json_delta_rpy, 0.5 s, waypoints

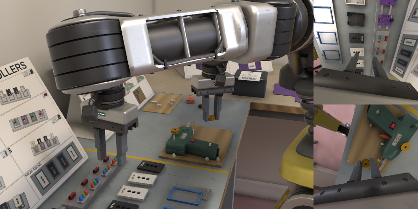R 294 -98 69, 0 0 -100, 61 80 0, 23. L 329 286 101, 0 0 -100, 100 10 0, 41. Base. Camera -163 810 495, 54 -76 -36, -82 -58 -1

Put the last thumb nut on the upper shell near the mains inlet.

{"right": {"position": {"x": -51.2, "y": 101.1, "z": 1.8}, "rotation": {"roll": -0.2, "pitch": 0.1, "yaw": 19.5}, "grip": 0.12}, "left": {"position": {"x": -0.2, "y": 0.2, "z": -0.3}}, "base": {"forward": -0.2, "left": 0.0, "turn_left": 0.0}}
